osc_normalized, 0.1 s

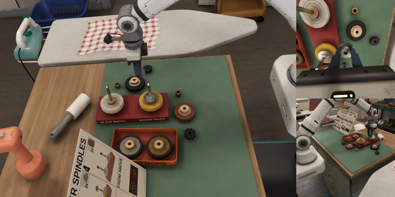R 683 -44 152, 0 -1 -100, 1 -100 1, 27. Base. Camera 542 739 903, 10 -64 -76, -99 -3 -10

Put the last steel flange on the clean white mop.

[0.090, 0.075, 0.078, 0.000, 0.000, 0.000, 0.99, 0.000, 0.000, 0.000]
